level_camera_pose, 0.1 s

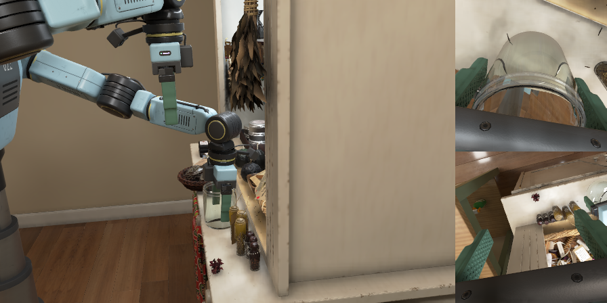R -108 164 755, 1 100 0, -12 0 99, 96. L -37 464 981, -8 100 -1, 23 1 -97, 97. Camera 485, -1 31 95, 100 4 0
R473541439501600500488500599096 L491616495492600499523501403097

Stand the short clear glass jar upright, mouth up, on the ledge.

R473552439506600501488500599056 L491611495492600499523501403102
